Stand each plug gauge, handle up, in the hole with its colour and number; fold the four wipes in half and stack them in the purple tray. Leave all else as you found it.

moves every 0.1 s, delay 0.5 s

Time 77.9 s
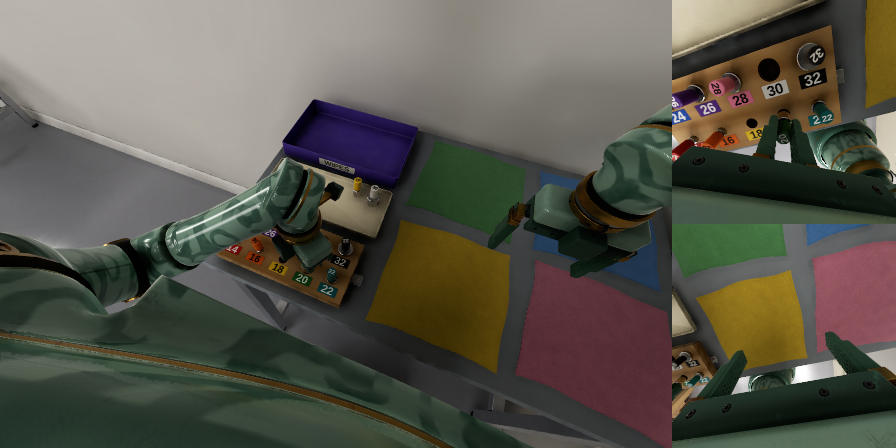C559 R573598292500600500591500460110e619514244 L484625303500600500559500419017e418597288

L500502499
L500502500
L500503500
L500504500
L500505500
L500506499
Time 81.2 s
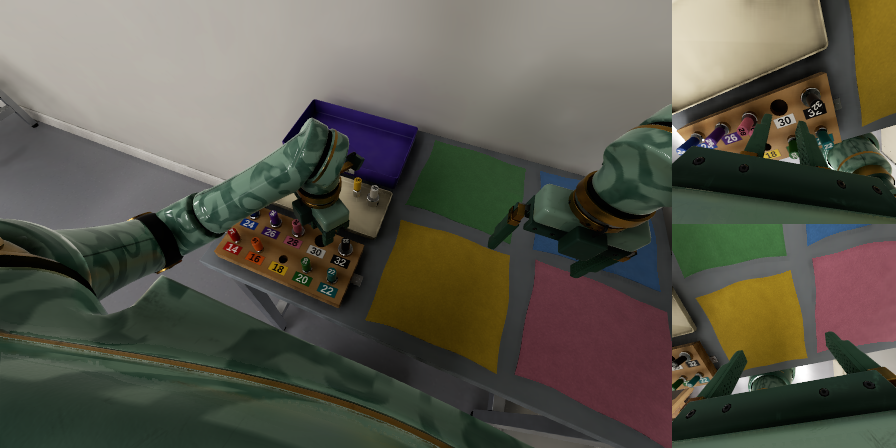C559 R573598292500600500591500460110e618514244 L493621320500600499551500414034e429593299

L519499535501505500500
L518501535501505500500e534493504
L517507532501505499500e537497497
L514513526501505499500e536499491
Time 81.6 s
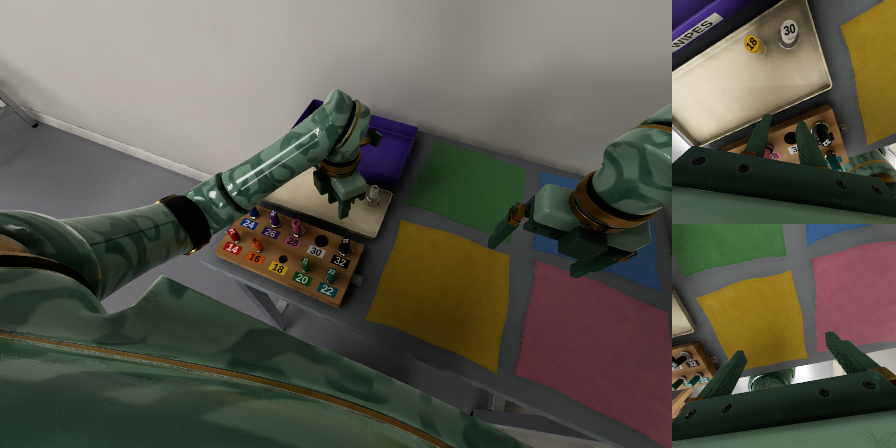C559 R573598292500600500591500460110e618514244 L501621336500600499544500410034e441590305

L509519515e529503487
L504521506501502500500e519507485
L500517501e510507488
R500499500 L499511500
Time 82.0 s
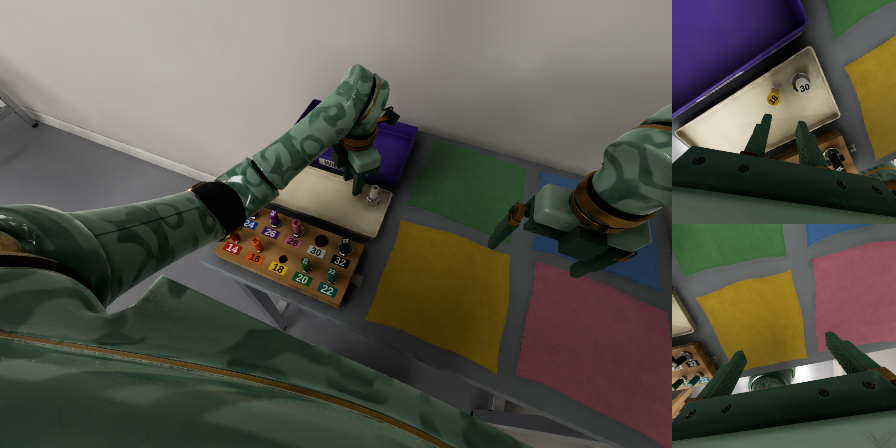C559 R573598292500600500591500460110e618514243 L509621350500600499538499407034e455587307

L499506500
L500504499
hold
hold
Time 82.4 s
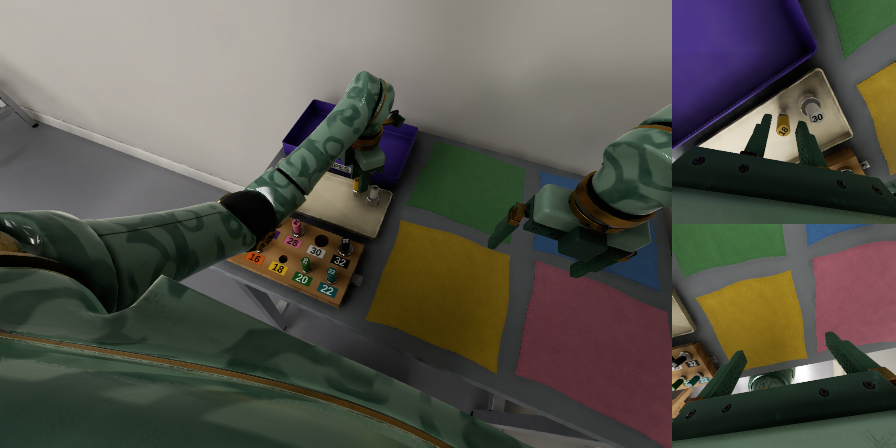C559 R573598292500600500591500460110e618514244 L512629355500600499534499406034e464588302

hold
L499500500500500500497
hold
L500500499500500500497
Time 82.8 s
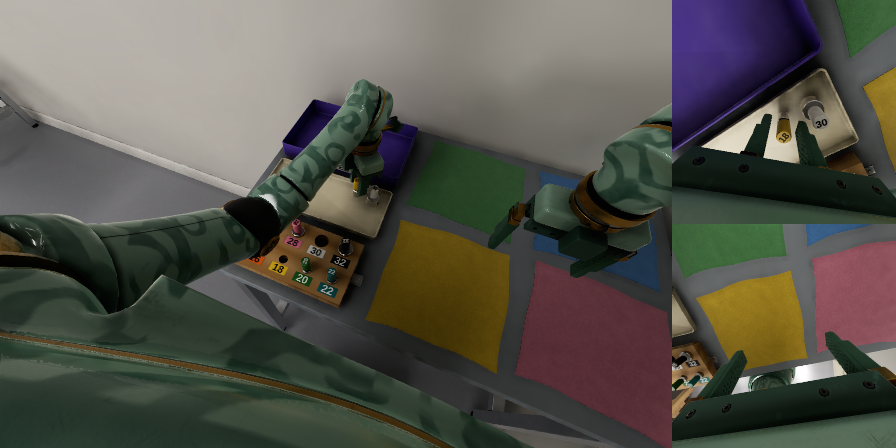C559 R573598292500600500591500460110e618514244 L512631355500600500534500406034e465589301

hold
L500500499500500500497
hold
L500499500500500500497
L500499500
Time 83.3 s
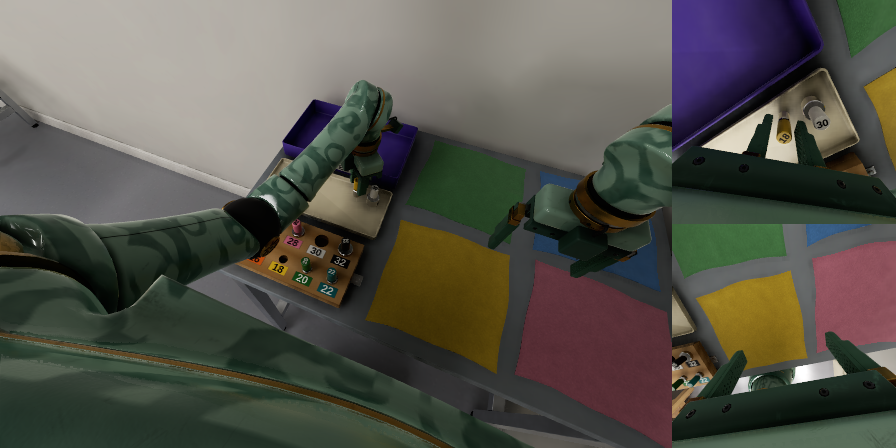C559 R573598292500600500591500460110e618514243 L512631355500600500534500406028e465589301

L500499500500500500497
hold
L500499500500500500497
hold
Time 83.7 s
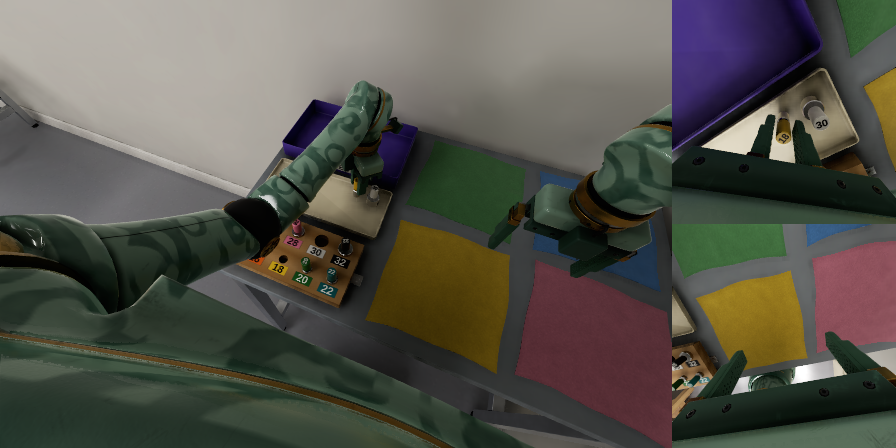C559 R573598292500600500591500460110e618514243 L512631355500600500534500406022e465589301

L500500499501500500497
hold
hold
L499500500
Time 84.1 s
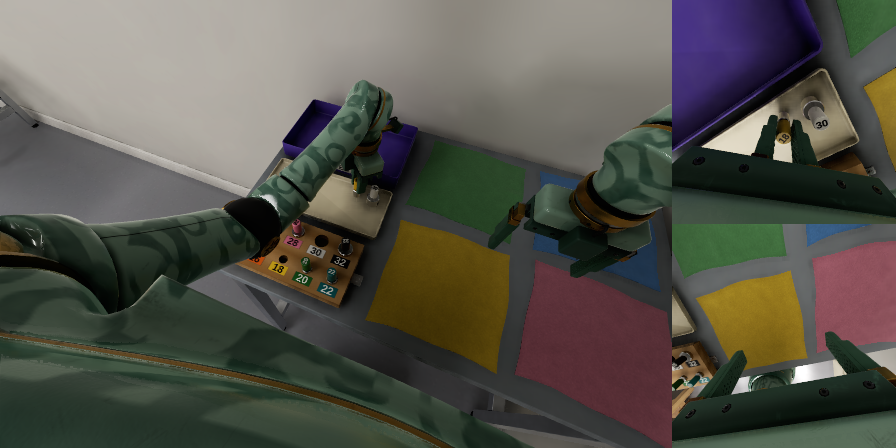C559 R573598292500600500591500460110e618514244 L512631355500600500534500406017e465589301

hold
hold
L500496500
L500491500
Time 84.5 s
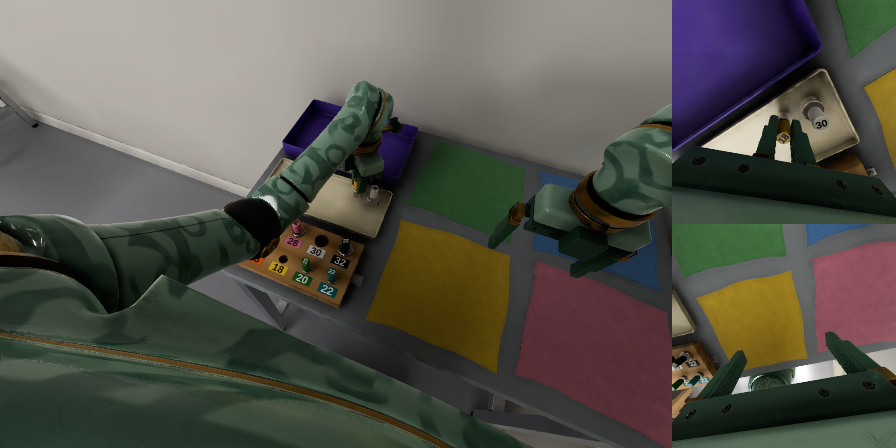C559 R573598292500600500591500460110e618514244 L512631355500600501534500406017e465589300

L499485499
L499481498
L497476496
L494472494
L488472488e474495515
L483475481e466496514
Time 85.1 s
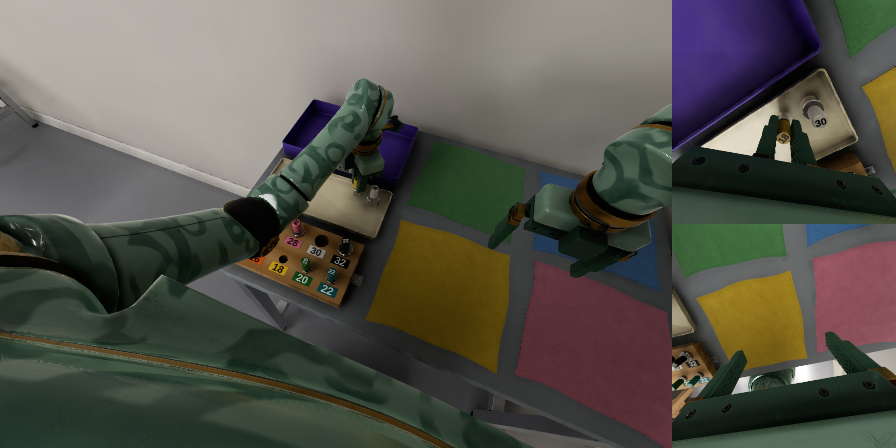C559 R573598292500600500591500460110e618514243 L512629355500600500534500406017e464588302

L479482475e462499509
L476490472e462500504
L474496470e460501500
L474498469e461501498
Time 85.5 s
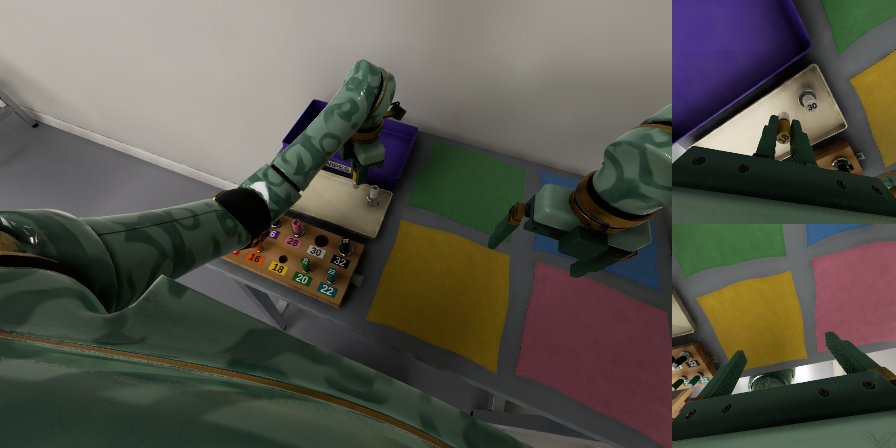C559 R573598292500600500591500460110e618514243 L510619353500600501534501406017e457586306

L474500469e463501495
L474500469e465500493
L473500470e466500491
L473500469e468500490
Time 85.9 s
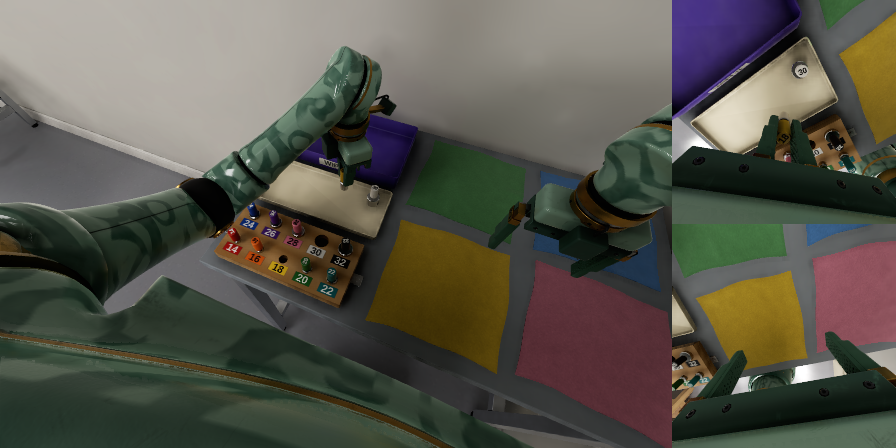C559 R573597292500600500592500460110e619514243 L501612342500600502534501406017e440587308

L473500469e469500488
L474500470e470500486
L475502471e472501483
L476505472
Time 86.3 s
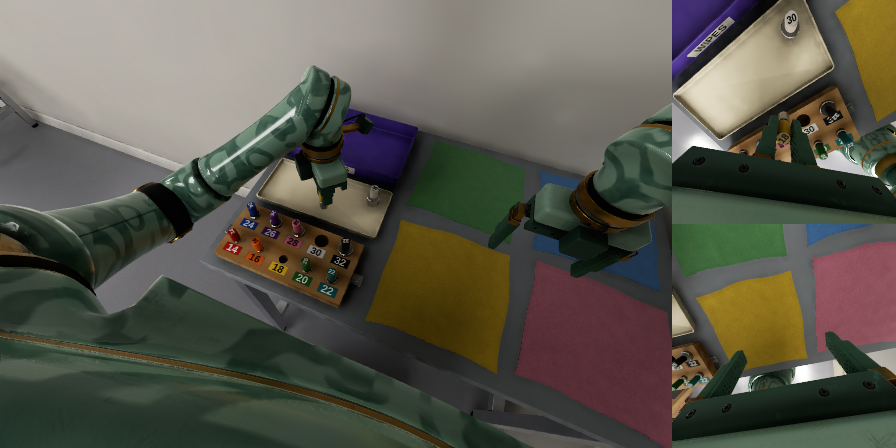C559 R573598292500600500591500460110e619514243 L490612330500600501534501406017e426587305

L480513478
L486520484
L493522491
L497519496
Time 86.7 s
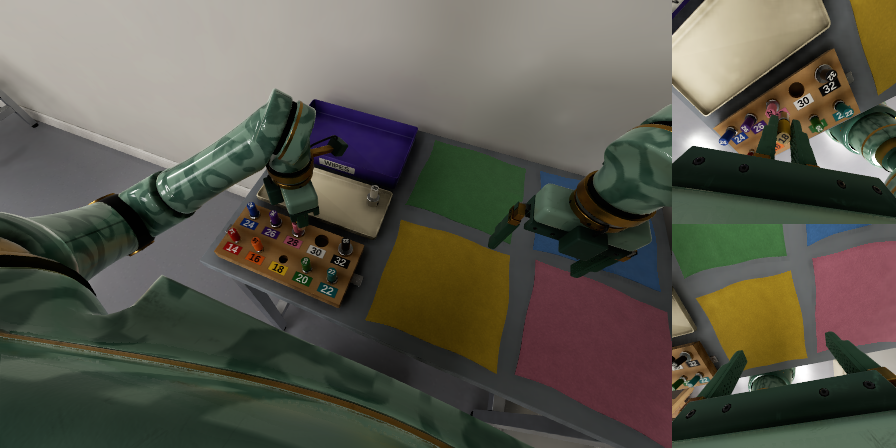C559 R573598292500600500591500460110e619514243 L479612317500600501534501406017e413588299

L499513499
L500507500
L500504500
L500503500
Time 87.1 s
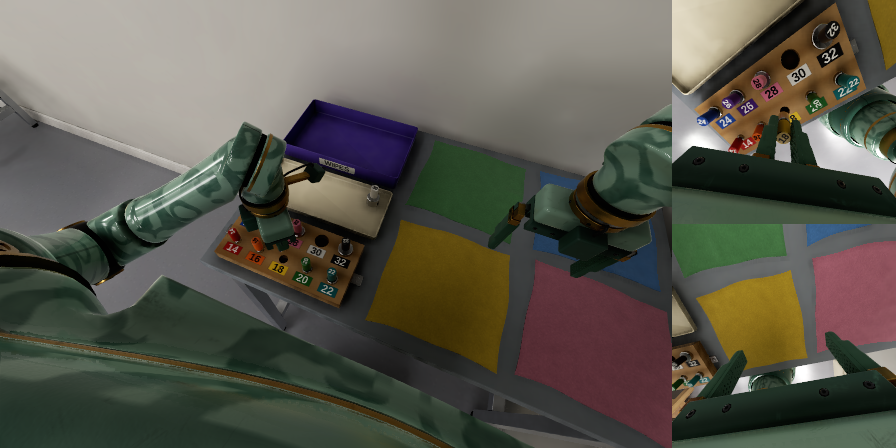C559 R573598292500600500591500460110e619514244 L471619309500600500534500406017e407593287

hold
L500501500
hold
hold
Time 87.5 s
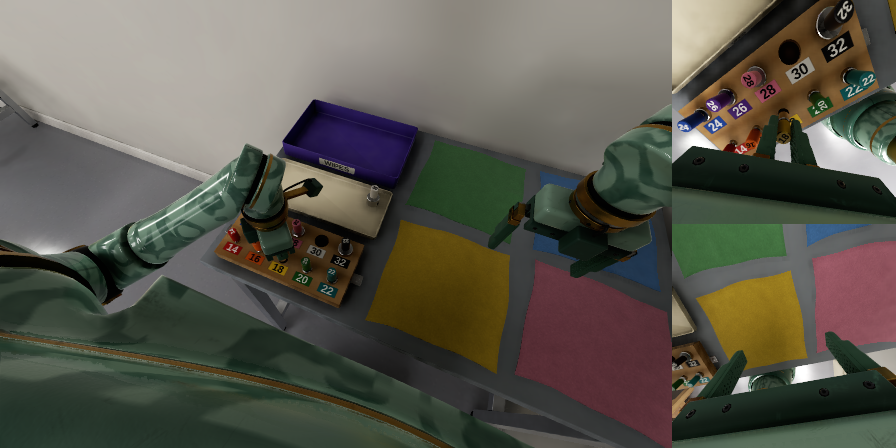C559 R573598292500600500591500460110e619514244 L471624309500600500534500406017e408595283

hold
L499500499
hold
L500501500
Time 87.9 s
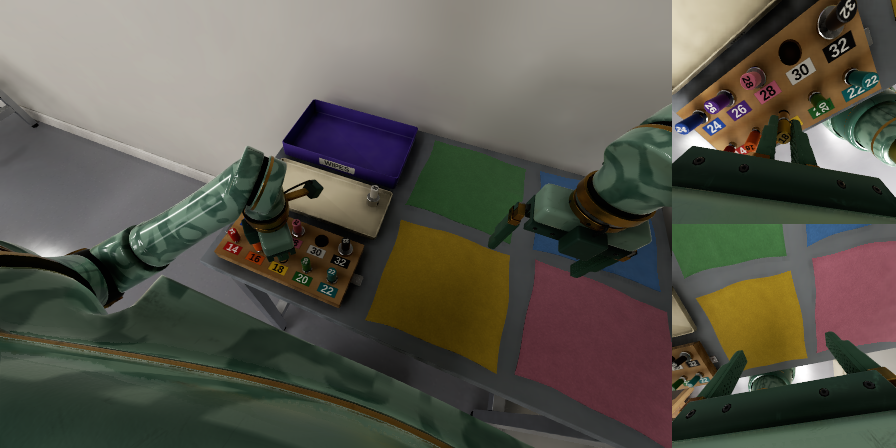C559 R573598292500600500591500460110e619514244 L471625309500600500534500406017e408595283

L500502500
L500504500
L500504499
L500505499
L500506499
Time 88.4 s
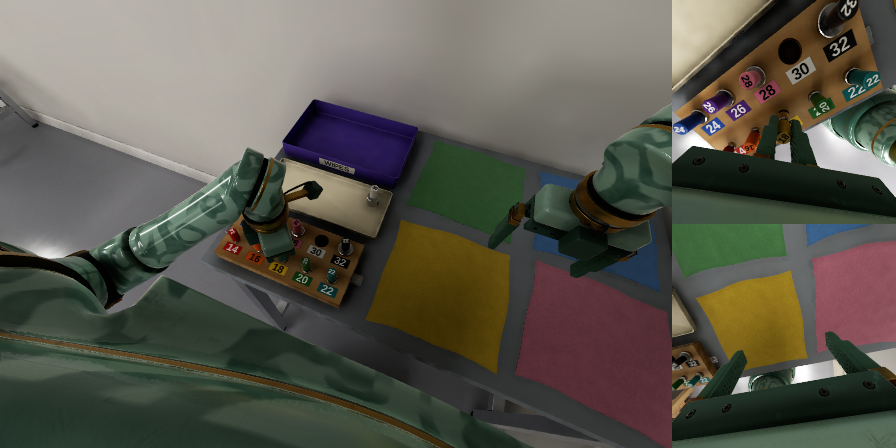C559 R573598292500600500591500460110e619514244 L471625309500600500534500406017e408596282

L500506500
L499504500
L499502499
hold
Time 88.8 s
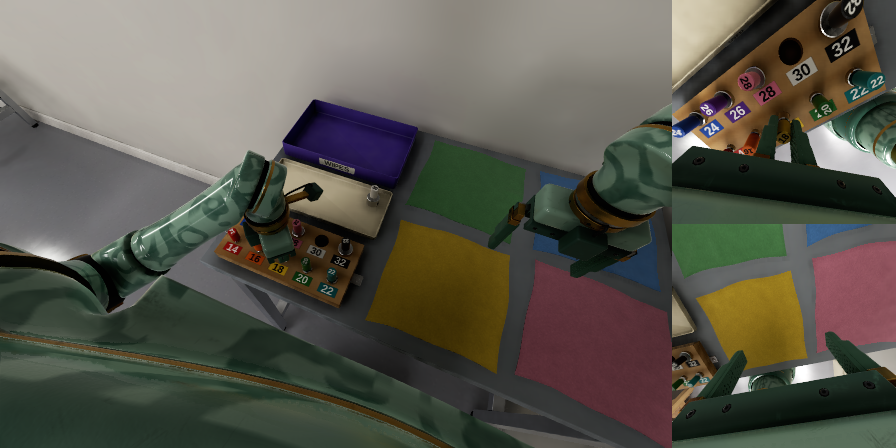C559 R573598292500600500591500460110e619514244 L471627309500600500534500406017e408597280

L500500499
hold
hold
L500500500499500500517
